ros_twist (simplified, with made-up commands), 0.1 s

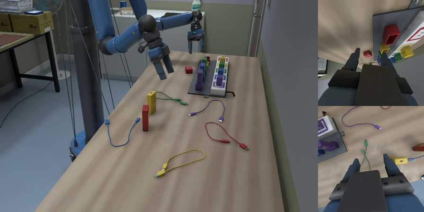R 477 -414 999, 40 -7 -91, -19 -98 -1, 72. L 534 151 931, 12 -61 -78, 94 -19 29, 63. Base. Camera 726 -1571 1478, -21 85 -48, 97 24 0

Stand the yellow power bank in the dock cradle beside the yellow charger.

right_twist: {linear: {x: -0.095, y: -0.203, z: -0.029}, angular: {x: 0.02, y: 0.11, z: -0.11}}
right_gripper: {position: 0.072}
left_twist: {linear: {x: -0.022, y: -0.019, z: -0.020}, angular: {x: -0.31, y: 0.33, z: 0.55}}
left_gripper: {position: 0.063}
cmd_vel: {linear: {x: 0.000, y: 0.000}, angular: {z: 0.00}}
